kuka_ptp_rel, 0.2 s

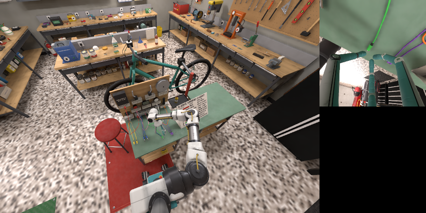R joints 79 32 -107 94 97 -91 139, 430 -189 60, -43 -21 -88, 25 -96 11, 18, tips 0 -29 200, 6 3 199, -11 2 201. Torso joints 487. Base. Camera 13 -29 1166, 57 -17 -80, -30 -95 -1

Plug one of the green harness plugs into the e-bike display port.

PTP_REL {A1 -0.87, A2 -0.32, A3 -0.19, A4 -0.70, A5 -0.55, A6 0.69, A7 0.02}
GRIP(18.4)
